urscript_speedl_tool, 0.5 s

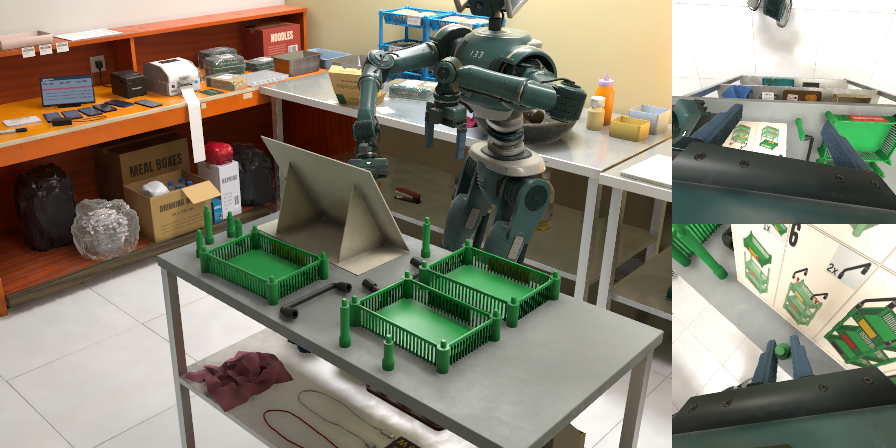R 83 797 1990, 4 82 -57, -99 -2 -10, 19. L 277 627 1936, -1 100 0, 55 1 -83, 110. Base. Camera 1726, -1 40 92, 100 1 0

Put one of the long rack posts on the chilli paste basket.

speedl(in_tool([0.035, -0.004, -0.056, 0.01, 0.00, -0.01]), a=5) # right
rq_move(254) # right
speedl(in_tool([0.000, 0.000, 0.000, 0.00, 0.00, 0.00]), a=5) # left
rq_move(0) # left
set_base([0.000, 0.000, 0.000])
